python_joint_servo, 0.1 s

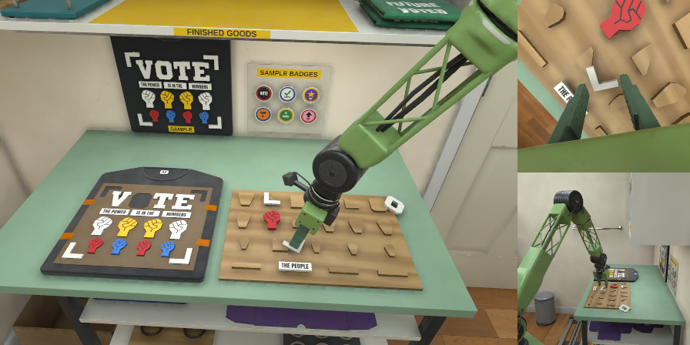R joints -8 36 114 5 15 -10, 830 108 44, 27 6 -96, 23 -97 0, 48. Torso joints 557. Base. Camera 572 606 648, 48 -63 -61, -79 -62 2
arm.servo_j([-0.132, 0.623, 1.991, 0.089, 0.254, -0.180])
arm.gripper.move(0.048)
torso.move(0.557)
base.move(0.000, 0.000, 0.000)

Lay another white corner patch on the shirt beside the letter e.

arm.servo_j([-0.128, 0.625, 2.013, 0.142, 0.232, -0.225])
